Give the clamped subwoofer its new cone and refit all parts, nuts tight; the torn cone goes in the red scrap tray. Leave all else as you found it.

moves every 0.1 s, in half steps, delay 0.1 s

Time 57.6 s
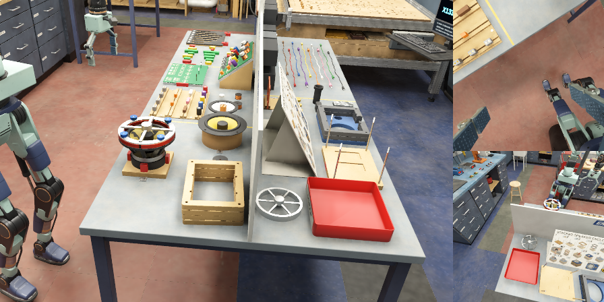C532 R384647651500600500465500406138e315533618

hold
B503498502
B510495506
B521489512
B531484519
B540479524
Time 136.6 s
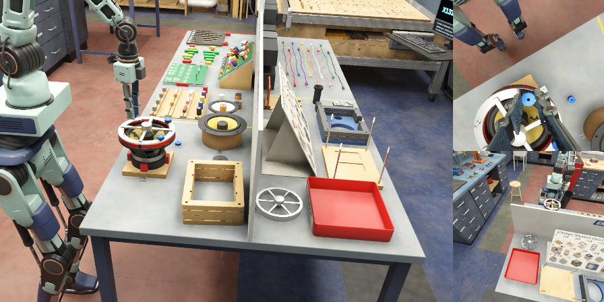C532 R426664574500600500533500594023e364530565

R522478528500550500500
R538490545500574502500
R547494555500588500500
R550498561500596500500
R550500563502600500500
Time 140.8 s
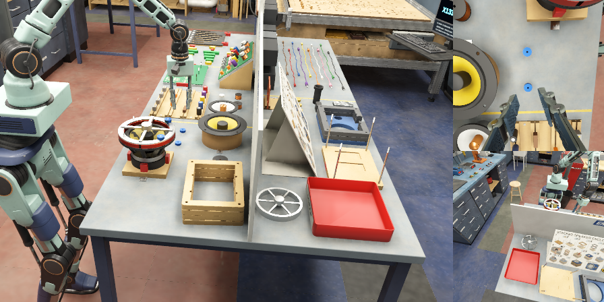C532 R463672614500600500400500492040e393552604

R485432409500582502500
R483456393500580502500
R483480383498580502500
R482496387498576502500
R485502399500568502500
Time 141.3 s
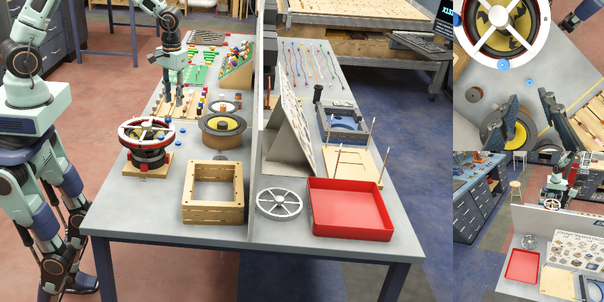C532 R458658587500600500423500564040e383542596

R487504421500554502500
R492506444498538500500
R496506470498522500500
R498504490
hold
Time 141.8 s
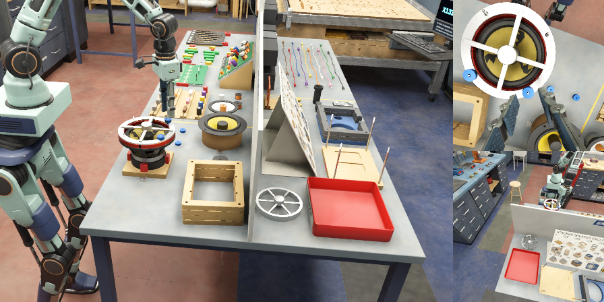C532 R456659571500600501453499588040e384541593

hold
hold
R500504500498516500496
R500510500498534500500
R498518502500540500500
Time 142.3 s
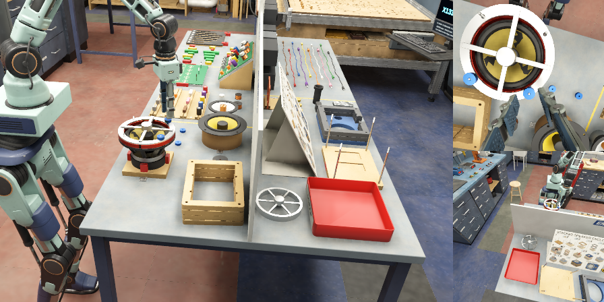C532 R456660571500600500460500592037e385542593

R498524502500538500500
R500526500500524500500
R500524500
R500514498500502500500
R500504500
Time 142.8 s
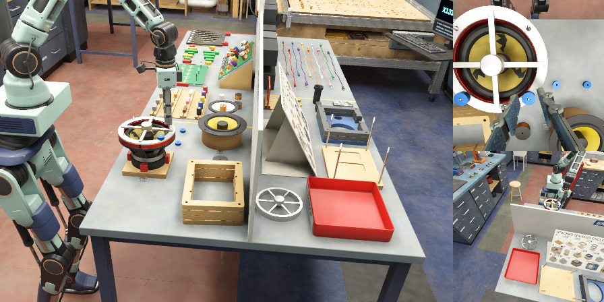C532 R456666571500600500481500598036e388545597

hold
hold
R500500500500500500481
hold
hold
hold
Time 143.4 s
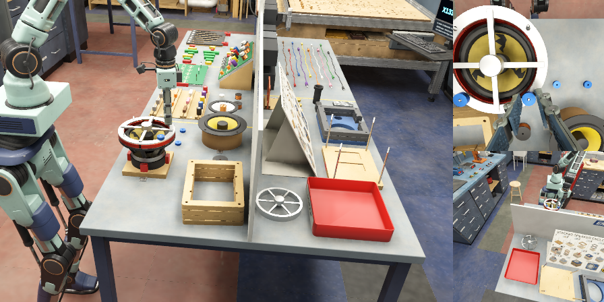C532 R456666571500600500482500598028e388545597

hold
hold
R500500500500474500500
R500500500500428500490
R500498500500396498500
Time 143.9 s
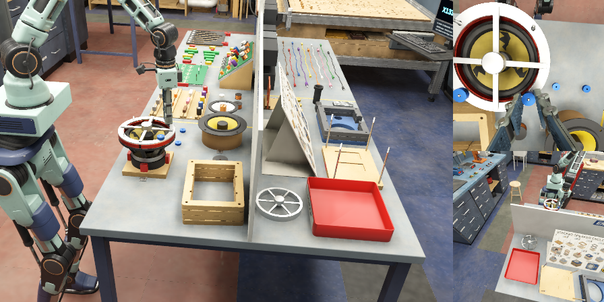C532 R456667571500600500467500595023e388545596

R500498500500386498500
R500498500500386498500
R498498500500386498500
R498498500500386498500
R498498500500386498500
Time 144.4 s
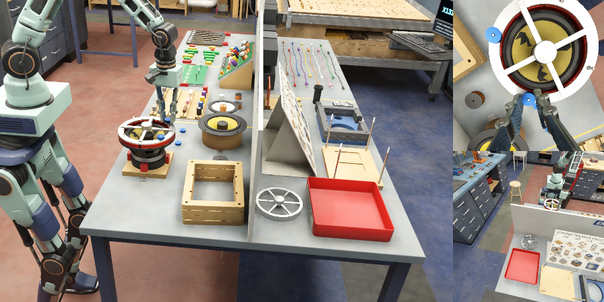C532 R456667571499600500404500528023e388542587

R498498500500386498500
R498498500500384498500
R498498498500386498500
R498498498500388498500
R498498498500386498500
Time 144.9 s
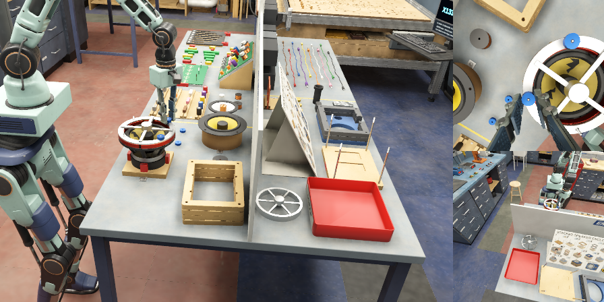C532 R456667572500600499431499428023e387540579

R498498498500386500500
R498498498500388500500
R498498498498386500500
R498498498498386500500
R497498497498386500500
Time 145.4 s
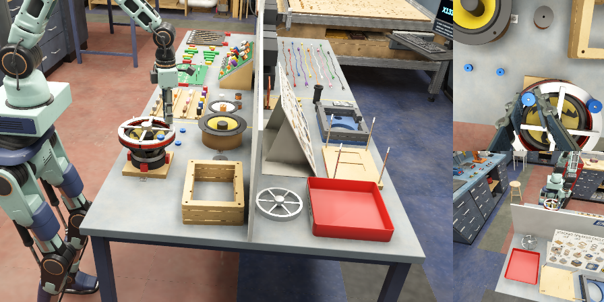C532 R456667572500600500540500408023e387540572

R497498497498386500500
R497498497498388498500
R497498497498386498500
R497498497498386500500
R497498497498386500500
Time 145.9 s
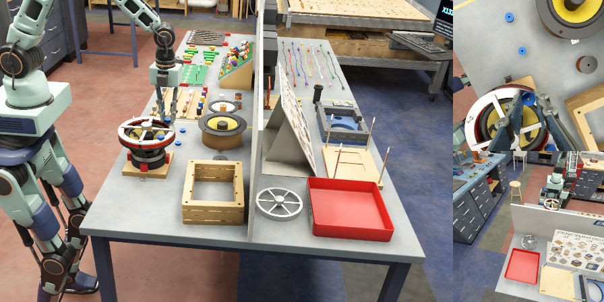C532 R456667572500600500600500493023e387540565

R497498497498386500500
R497498497498386500500
R497498495498388500500
R497498495498412500500
R497498495498456500500
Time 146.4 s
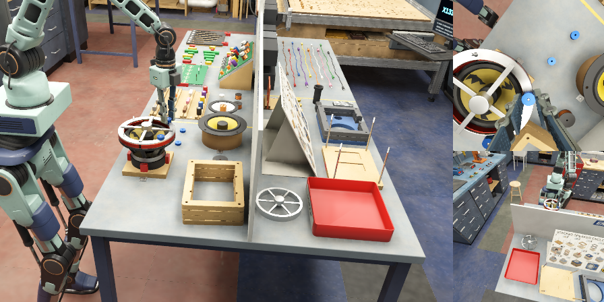C532 R456667572500600500556500583023e388541557

hold
hold
R500500500500500500500
hold
hold
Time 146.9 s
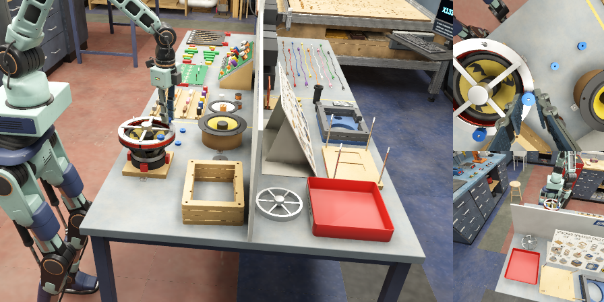C532 R456666572500600500546500589023e388541556

hold
R500500498500502500510
hold
R498500500500500500500
hold
R500500500500504500500
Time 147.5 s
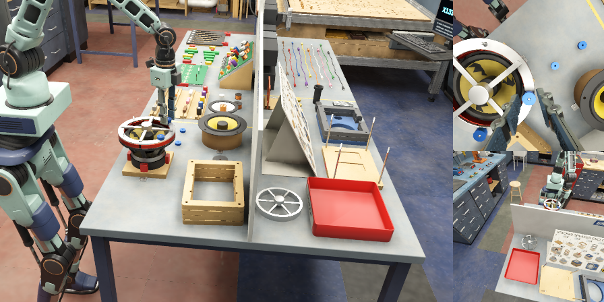C532 R456666572500600500546500589033e388541556

R500498498500542500500
R500498498500588500500
R500498500500610500500
R502500502500616500500
R502500502500618500500
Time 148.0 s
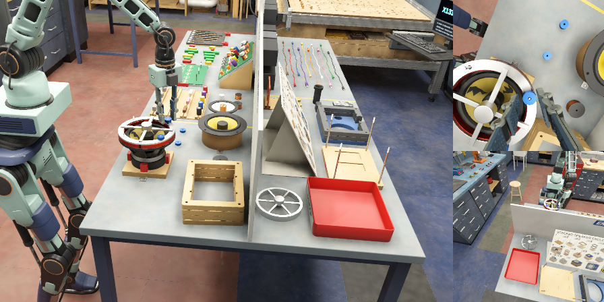C532 R455666572500600500585500552033e387540560

R500500502500616500500
R500500502502618500500
R500500502502618500500
R500500500500616500500
R500500500500616500500
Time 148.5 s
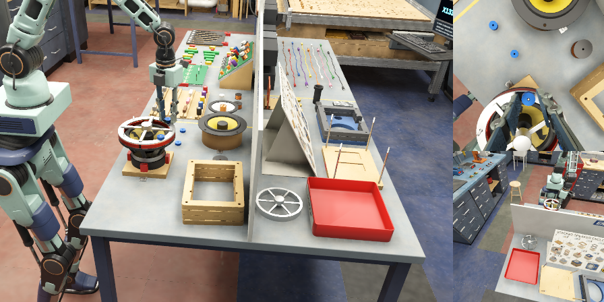C532 R456666572500600500584500446033e387540567

R500500502502616500500
R500500500502616500500
R500500500500616502500
R498500502500618502500
R500500502502618500500
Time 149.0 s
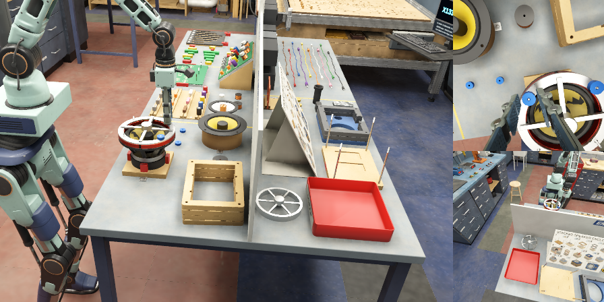C532 R456666572500600500490500400033e387540574

R500500500502616500500
R500500500500616502500e501504535
R500500500500616502500
R500500502500616500500
R500502500500618500500
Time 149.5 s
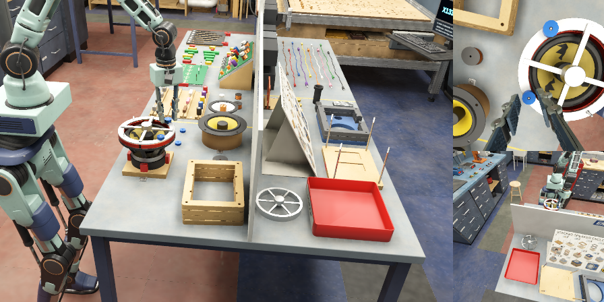C532 R456666572500600500407500464033e387540582

R500502500500618500500
R500500500502618502500
R498500500502618502500
R500500500500618502500
R500502502500616502500
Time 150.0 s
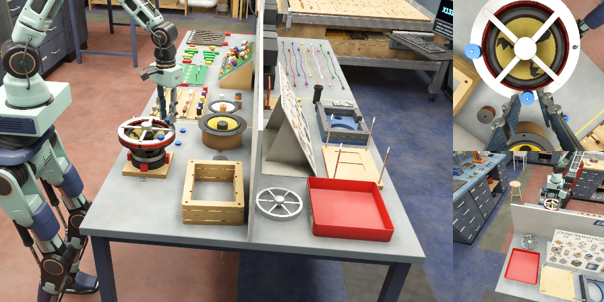C532 R456666572500600500427500568033e387542590

R500502502500614500500
R500500500500578500500e501512533
R500500500500530500500
hold
R500500498
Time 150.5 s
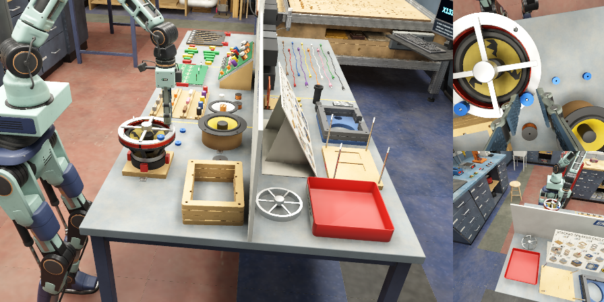C532 R456666572500600500497500600033e388545598

hold
hold
R500500500500500500487
hold
hold
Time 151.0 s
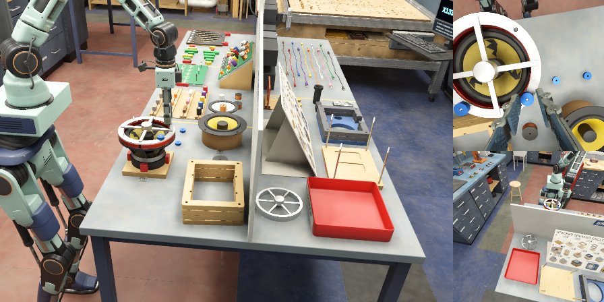C532 R456666572500600500497500600028e388545598

hold
hold
R499500504500498500495
R499500504500480500500
R499500504500436500500
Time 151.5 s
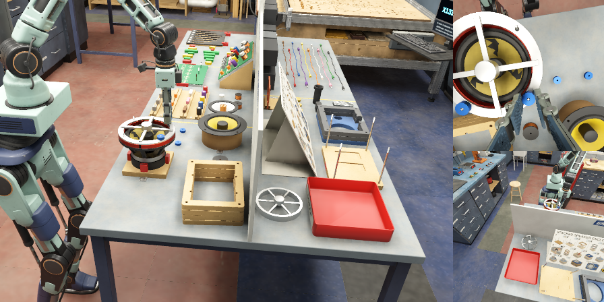C532 R456666571501600499495501600023e388545598

R498498502500400500500
R498498502500384500500
R498498500500380500500
R498498500500382498500
R498498498500382498500
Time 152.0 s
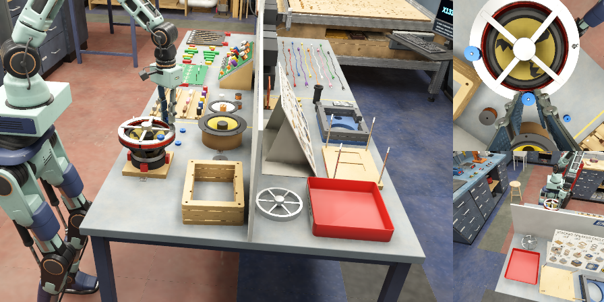C532 R456666572500600500415500553023e387542590

R498498498500382498500
R500498498498382500500
R500498498498382500500
R500498498500382498500
R500498498500384498500
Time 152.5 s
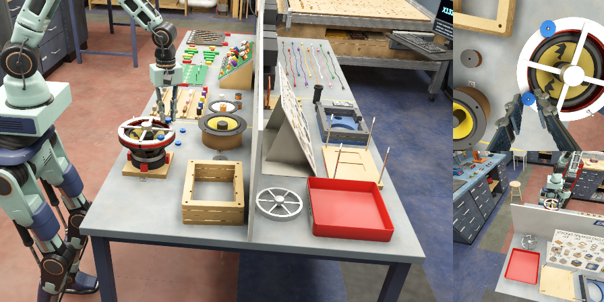C532 R456666572500600500415500447023e387540581

R500498498498384500500
R500498498498384500500
R500498498500384500500
R499498496500384500500
R499498496498382500500
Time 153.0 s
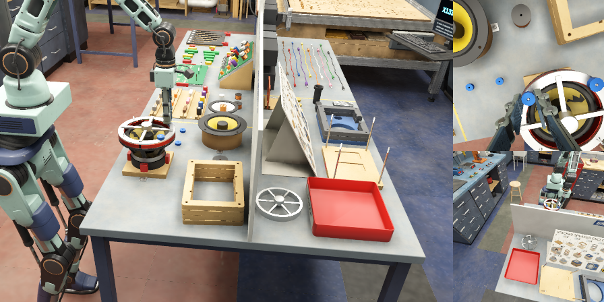C532 R456666572500600500508500400023e387540574

R499498496498382498500
R499498496498384498500
R499498496498382500500
R499498496498384500500
R499498496498382500500
